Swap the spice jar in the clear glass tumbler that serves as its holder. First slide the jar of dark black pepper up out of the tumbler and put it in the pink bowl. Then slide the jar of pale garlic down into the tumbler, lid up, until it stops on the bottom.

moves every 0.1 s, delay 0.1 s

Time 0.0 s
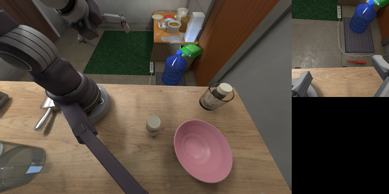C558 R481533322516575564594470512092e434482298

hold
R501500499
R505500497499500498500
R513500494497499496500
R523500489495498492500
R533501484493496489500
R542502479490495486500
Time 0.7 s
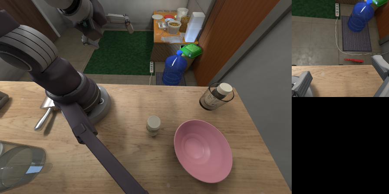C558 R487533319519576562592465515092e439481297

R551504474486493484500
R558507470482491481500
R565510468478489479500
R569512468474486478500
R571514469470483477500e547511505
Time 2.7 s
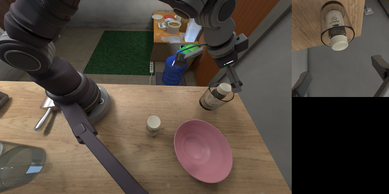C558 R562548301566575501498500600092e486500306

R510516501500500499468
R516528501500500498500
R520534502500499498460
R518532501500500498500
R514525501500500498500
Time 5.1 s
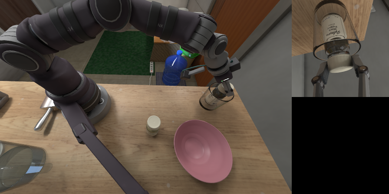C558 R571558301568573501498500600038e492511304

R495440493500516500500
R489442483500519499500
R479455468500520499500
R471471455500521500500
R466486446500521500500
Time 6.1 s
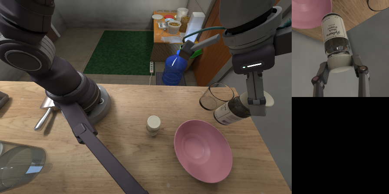C558 R551535270559573465552499586038e479492304

R480534470499514501500
R489531483
R495521494
R498510498500501500500
hold
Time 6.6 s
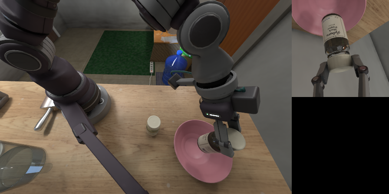C558 R544547260552573456564500577038e482495304

hold
R500500500
hold
R500505500
R501515500
R501528499
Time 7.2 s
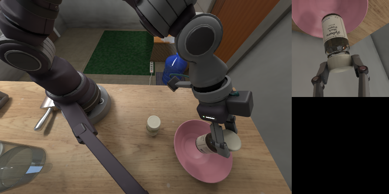C558 R544549260552573456564500577038e483495304

R502540499
R502541499
R501534500
R500522499500500500512
hold
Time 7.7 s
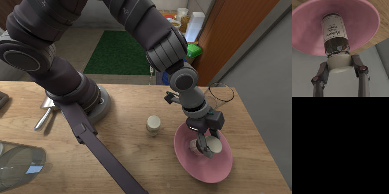C558 R545564260552573456564500577038e488503304

hold
hold
hold
hold
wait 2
R500490500500500500520
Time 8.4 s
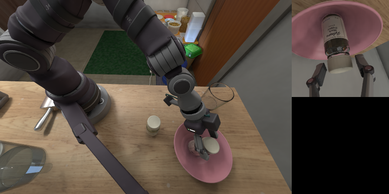C558 R545565260552573456564500577050e489503304

R499477501
R494462504500502500500
R485453509500504500500
R469460517500506500500
R454473525500508500500
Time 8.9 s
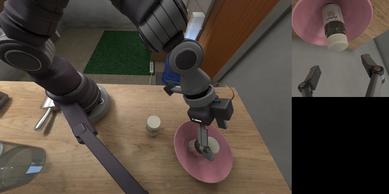C558 R540550262551573454567500574071e480493307

R443488531500508500500
R438497533500509501500
R438503533500509501500
R441506530500508501500
R453509522500506501500
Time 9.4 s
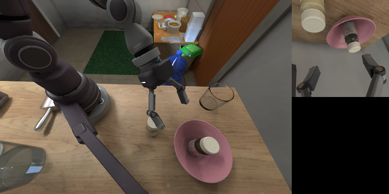C558 R515548276545573449576499565070e459482307

R467512513
R482509506
hold
R497502501500501500500
hold
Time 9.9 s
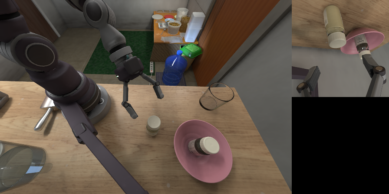C558 R506551280543573447578500563071e456481306

hold
hold
R503507497
R506516494499500500490
R509527490e528517532
R510534488500500500480e536524533
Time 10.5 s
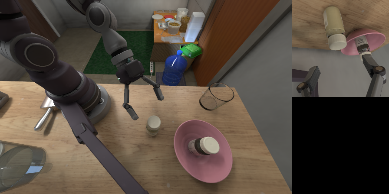C558 R508554279543573447578500563070e461484312

R508532488
R506526490
R504516495
hold
R500502500
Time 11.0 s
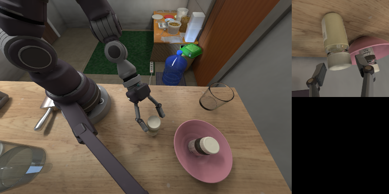C558 R511566275543573447578500563051e472492319

R500500500500500500460
R500500500500500500460
R500500500500500500460
R500500500500500500460
R500500500500500500460
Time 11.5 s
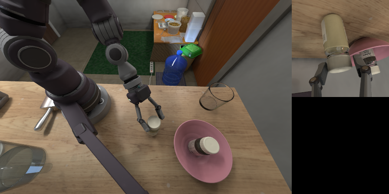C558 R511566275543573447578500563040e472492319

hold
hold
hold
R500490500
R501479500500499500500
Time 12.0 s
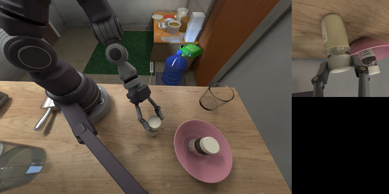C558 R511566275543573447578500563038e471491319

R503462501500494500500
R507451503500488500500
R516447507500483500500
R526450511500480500500
R538460516500478500500
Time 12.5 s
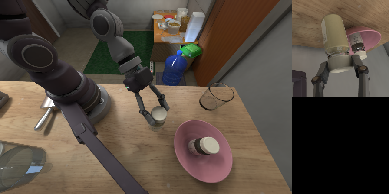C558 R514548276550573454568500573038e456481303

R548470521500477500500
R555480524499477499500
R558486526499477499500
R559490527499477499500
R559492527500476500500
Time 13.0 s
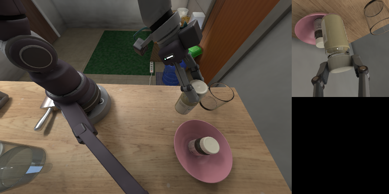C558 R536537286562573472541500591038e465484309

R559493527500476500500
R557494526501477500500
R550497523500480500500
R542501519500483500500
R536504517500485500500
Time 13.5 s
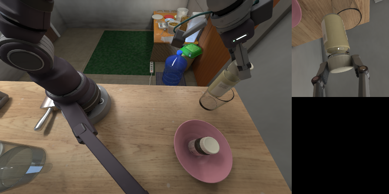C558 R560534297568573493509501600038e483496305

R529508513501490500500
R521513509e519531485
R513513504502499499500e510519493
hold
hold
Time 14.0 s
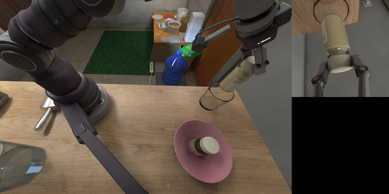C558 R570538301568573502498500600038e491508299

hold
hold
R500508500
R500518500
R500534500
R500545501
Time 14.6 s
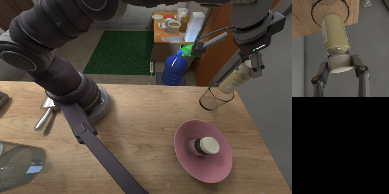C558 R571542301568573502498500600038e491508301

R499549500
R499546500
R499535500
R499524500500500500512
R499513500
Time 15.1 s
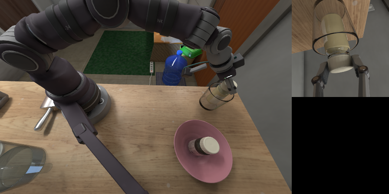C558 R571561301568573502498500600038e493513303

hold
hold
hold
hold
R498489500500500501540
R495476499500500501540
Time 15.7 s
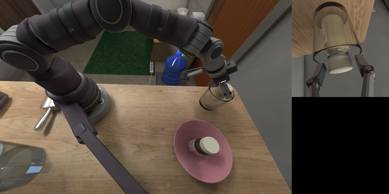C558 R570563301568573502498500600051e493513304

R492458499500500500540
R489446499500500500540
R489448500500500500537
R491458500
R494475500
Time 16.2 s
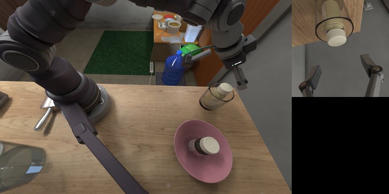C558 R567544301568573502498500600075e487501303

hold
hold
hold
hold
hold
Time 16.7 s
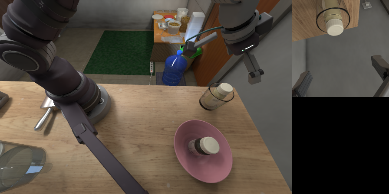C558 R565540301568573502498500600092e487500303

hold
hold
hold
hold
hold
